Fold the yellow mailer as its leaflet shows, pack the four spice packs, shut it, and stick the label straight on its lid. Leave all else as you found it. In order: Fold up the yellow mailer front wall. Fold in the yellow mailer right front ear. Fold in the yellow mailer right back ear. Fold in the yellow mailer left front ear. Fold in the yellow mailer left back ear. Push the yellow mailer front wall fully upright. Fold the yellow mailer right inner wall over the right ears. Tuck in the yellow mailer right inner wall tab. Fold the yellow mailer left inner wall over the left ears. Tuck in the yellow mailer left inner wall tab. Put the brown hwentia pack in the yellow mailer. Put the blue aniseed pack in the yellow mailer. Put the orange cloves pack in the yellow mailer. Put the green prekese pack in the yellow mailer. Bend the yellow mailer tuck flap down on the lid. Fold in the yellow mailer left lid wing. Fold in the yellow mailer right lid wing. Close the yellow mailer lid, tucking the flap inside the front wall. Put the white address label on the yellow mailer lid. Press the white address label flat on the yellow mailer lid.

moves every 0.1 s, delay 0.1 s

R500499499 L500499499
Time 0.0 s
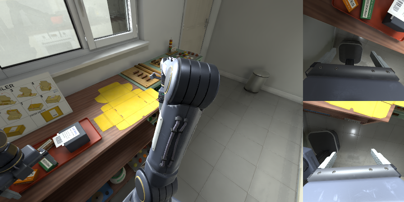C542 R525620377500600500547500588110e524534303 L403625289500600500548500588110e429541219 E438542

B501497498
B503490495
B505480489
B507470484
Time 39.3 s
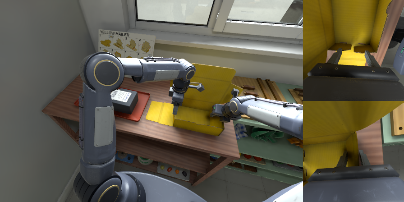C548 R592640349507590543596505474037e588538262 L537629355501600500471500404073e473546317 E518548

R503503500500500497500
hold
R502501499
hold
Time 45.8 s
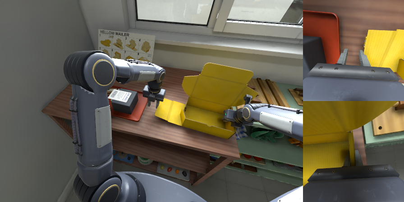C548 R607644344509589544595505469009e594540259 L508639367500600500595500469036e466542313 E518548

L508474497497500488500
L509477497496500487500
L511478496496500486500
L514478495496500486500
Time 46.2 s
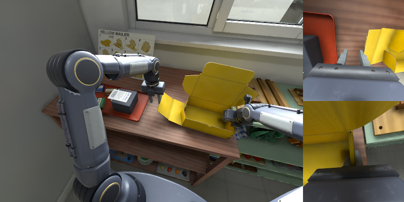C548 R606644344508589544595506469009e594540259 L512629366516599495594483470036e461541311 E518548

L516480494496500487500
R500501499500500498500 L517483494496500487500
R500501499500500497500 L519485493496500488500
R499501499500500497500 L521487493496500489500
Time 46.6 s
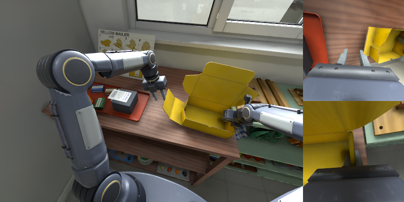C548 R606644344509589544595506470009e595540259 L519622364535593489589463471036e456540310 E518548

R499501499500500497500 L523488492497500491500
R500501500500500496500 L525491491498500493500
R501501500499500496500 L528495490499500495500
R501501500499500496500 L530500490499500495500
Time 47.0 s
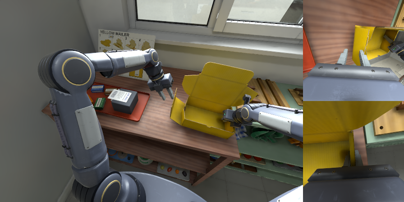C548 R606644344510589544595504470009e594540259 L529617361545588485584452473036e456541311 E518548

R501502500500500496500 L531505491499499495500
L530509492500498496500
R499503500 L528510494503498496500
L526511496505497496500
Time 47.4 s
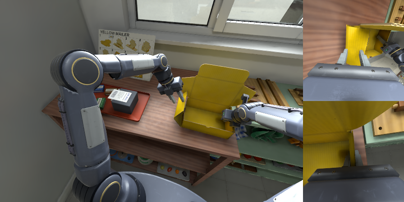C548 R606644344514589543595500469009e591539261 L544620357552584487580446474036e461542313 E518548

R499504499 L521514498507495496500
L518516500509494498500
L516516501511493503500
R499504500 L517516502513494508500
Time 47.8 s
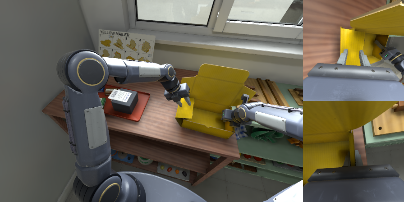C548 R607644345514589542595500469009e592539261 L551625357555584499581447474036e464542313 E518548

L515521502514495512500
L513527503514497513500
L512534505515498514500
R501502502500500500500 L502501502500500500500
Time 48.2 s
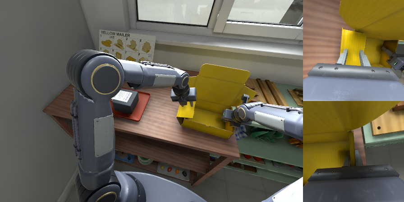C548 R608644345515589542595499467010e592540264 L554627359534591525592474471037e480537303 E518548

L500501501493501495500
hold
R500501499
L501501498
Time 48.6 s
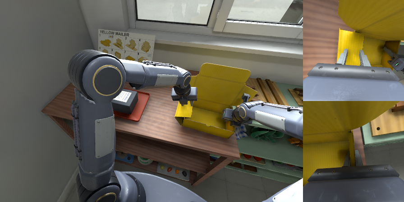C548 R607644345515590541594499467009e591539262 L553626358537591519591469472037e476538303 E518548

L499501498
L486500502496503497500
R499502499 L469499506490507496500
L457499511488507498500
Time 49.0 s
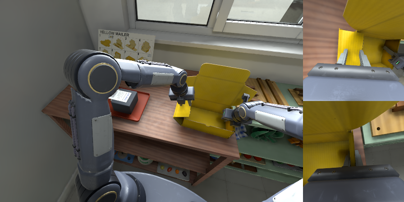C548 R607644345515590541595500467009e591539262 L549626359539591514589466470036e474538305 E518548

R499503499 L454500512489506501500
L453504512491505504500
L452507514493504507500
R500504499 L454509513495502510500
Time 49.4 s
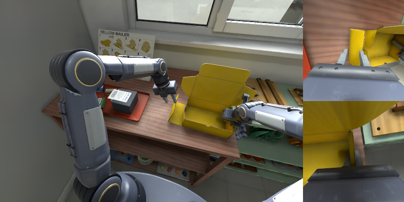C548 R607644345515590542595499468009e591539261 L530627364538593497587463468036e463540310 E518548

L456510513497502511500
L470507509498501508500
L484504505499500505500
hold
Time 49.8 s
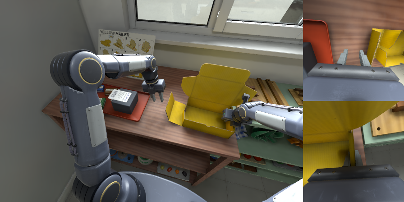C548 R607644345515590542595499468009e591539261 L515631369526596492591473468036e461542313 E518548

hold
L505515497503500508500
L510530494506500516500
L516534491506500517500
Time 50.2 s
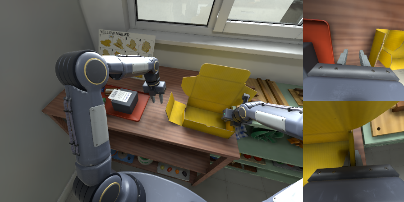C548 R608644345515590542595499468009e591540262 L515635369517598494593482467036e464543314 E518548

L519531491505499515500
L521520491503499509500
L522507492
L517501493
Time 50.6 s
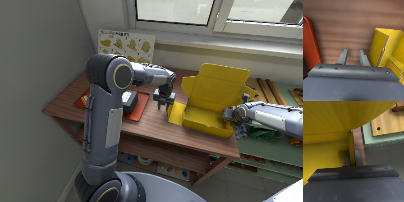C548 R607644345515590542595499468009e591539261 L523646366500600500595501467036e479546316 E518548

L513500494
L508497496499500497500
L506494497498501493500
L504491498496500488500
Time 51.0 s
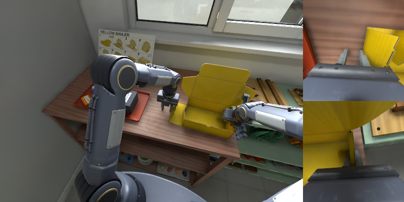C548 R608644345515590542595499468009e591539262 L528645364503600499594496467036e480546316 E518548

L506489497495500484500
L509486496494500481500
L512485496494500480500
L516486495495500480500
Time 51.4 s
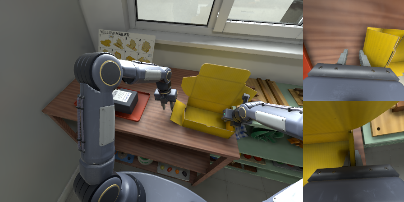C548 R608644345515590542595499468009e591540262 L531640363528595490590470469036e469545318 E518548

L519487495496500480500
L520490495496499480500
L519492496497498482500
L512495498499498488500
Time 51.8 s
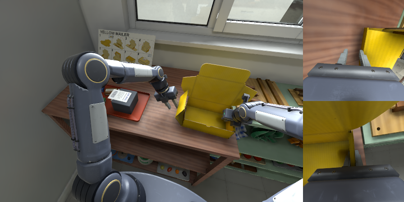C548 R608644345515590542595499468009e591540262 L538636361551585486580447472036e462547320 E518548

L507497499499499493500
hold
hold
hold
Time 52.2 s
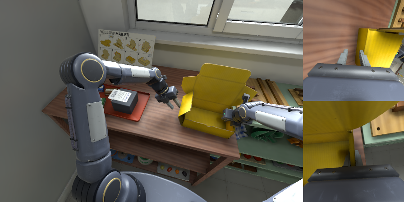C548 R608644345515590542595499468009e591539262 L540635361558580485576440474036e459548321 E518548

L512490498501498494500
L525483497503496489500
L529484496506495495500
L526492496509495506500
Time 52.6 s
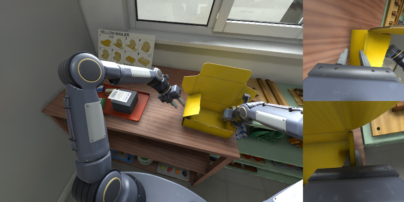C548 R608644345514590542595500468009e592540261 L547631360565575490571434474036e458548321 E518548

L526496494512495514500
L528501492514496517500
L525507493514496516500
L512518500515496517500
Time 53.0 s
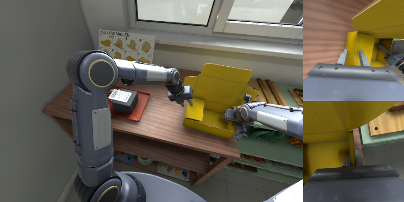C548 R608644345515590541594499467010e591540262 L556630359547587511585458469037e475541310 E518548

L501522505515496517500
L499528505516497518500
L499526506516498517500
L498519505515498516500
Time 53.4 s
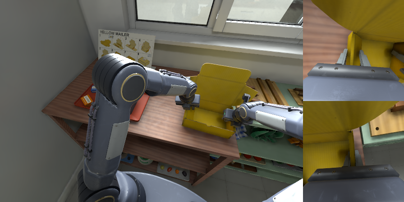C548 R608644345515590541595499467009e591540262 L558637361529591530592482466036e488540303 E518548

L496515506511499512500
L496511506507500507500
L495506505
hold
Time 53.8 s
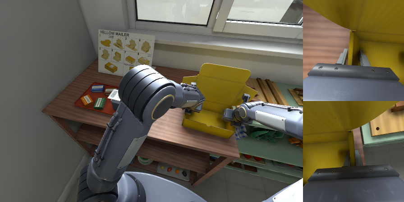C548 R608644345515590541595499468009e591540262 L557643363516589543594500466037e502543295 E518548

L497501501
L498501500500499501500
hold
hold
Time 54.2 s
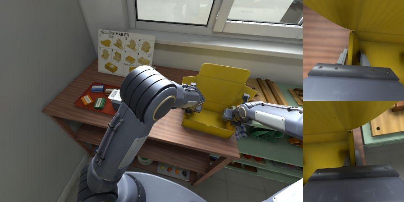C548 R608644345515590541595499468009e591540262 L557643363515589543594500466036e503543295 E518548

L494499501500500500472
L491499502
L492497503
L494496502
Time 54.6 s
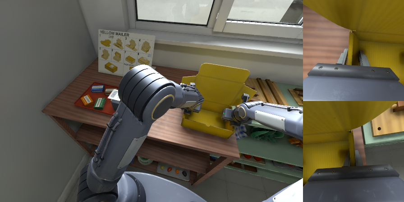C548 R606644345514590542595500468009e591540262 L556643363516589543594499466030e502543295 E518548

L496497501
hold
L501502499
L501508499
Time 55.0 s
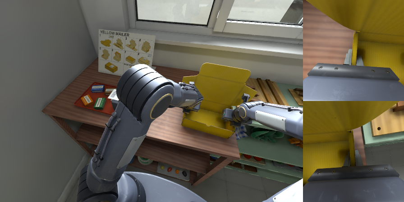C548 R607644345514590541595500468009e591540262 L555642364515589543594500467009e501542295 E518548

L501511499500500500500
L501514499
hold
L501512499
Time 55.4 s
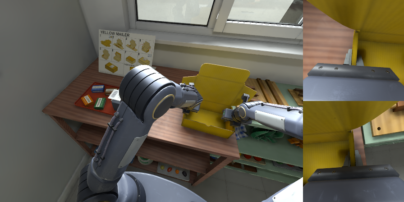C548 R608644345515590541595500468009e592540263 L555644364515589543594501467009e503543296 E518548

L501512499
hold
hold
hold
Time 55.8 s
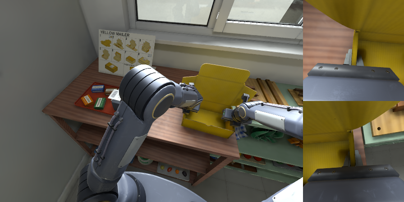C548 R607644345515590541595500468009e592540263 L555644364514589542594501467009e503543296 E518548

L501507499
R500503499 L500504499
R496503500 L497503500
R491503501 L492503501
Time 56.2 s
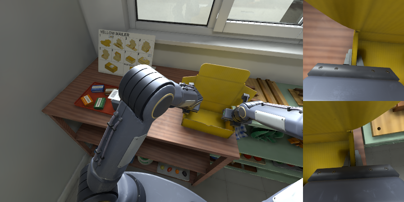C548 R607644345515590541595499468009e591539262 L554644364514590542594501467009e502543296 E518548

R481503503 L482503503
R471503505 L472503506
R463503507 L464503508
R457503508 L458503510
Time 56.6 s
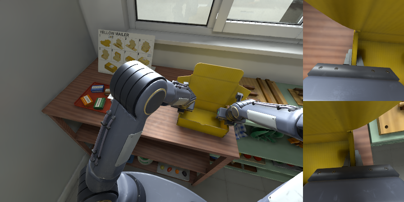C548 R599644347515590541595499467009e587539264 L547644365515589542594500467009e498541297 E518548

R453503509 L454503510
R452503509 L453503511
R453503509 L454503510
R455503509 L456503510
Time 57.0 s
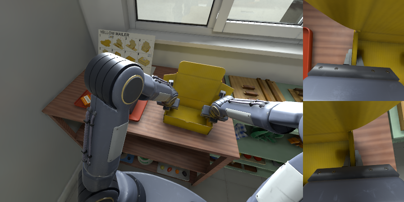C548 R581644351515590541594499467009e577538269 L528644370515589542594500466009e487538299 E518548

R460503507 L461503508
R467503506 L468503507
R476503504 L478503505
R484503502 L485503503
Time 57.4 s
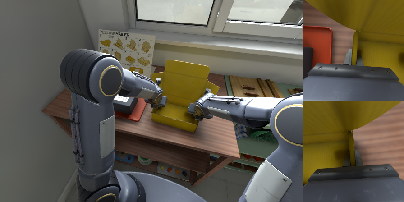C548 R567644354515590541594499467009e567538273 L514644373515589542594500466009e476536301 E518548

R491503501 L492503502
hold
hold
R497501500501499500540 L498502501501500500540
R496500500501499500540 L498500501501500500540
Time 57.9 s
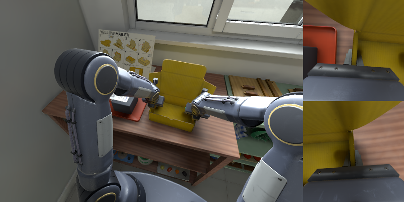C548 R564644354515590541594499467009e565538273 L512644373515589542594500466009e473536302 E518548

R497498500501499500540 L498499501501500500540
R497493498501499500540 L498495499501500500540
R497474489502500500540 L495476490501500500537
R495452478502499500533 L492456480
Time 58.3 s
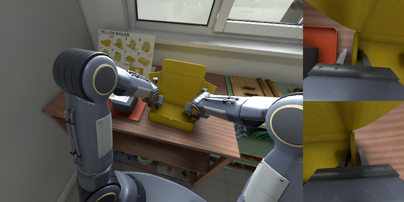C548 R564643353515590541595499467039e566537272 L511643373515589542594500466046e473536301 E518548

R498443471501496500500 L487447476500503501500
R504447470500493500500 L483451481498507503500
R512465475498489500500 L481471493497510504500
R518480481497486500500 L481488503497513504500
